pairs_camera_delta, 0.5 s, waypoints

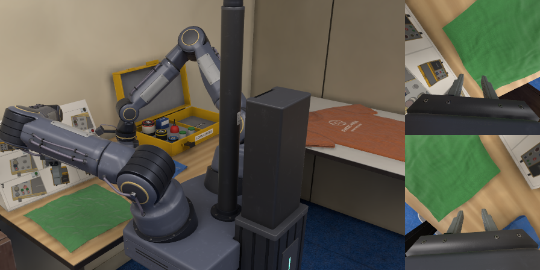R -276 124 1473, -12 93 36, -23 -38 90, 42. L -489 144 1428, 0 92 38, 23 37 -90, 41. Base. Camera 778, 0 -92 -38

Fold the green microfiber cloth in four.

R: position x=-1 y=+74 z=-127 rotation rx=-1.0 ry=+35.2 rz=+7.3 grip=+3 | L: position x=-12 y=+20 z=+1 rotation rx=-0.2 ry=+32.2 rz=+13.6 grip=+2 | base forward=+0 left=+0 turn_left=+0.0
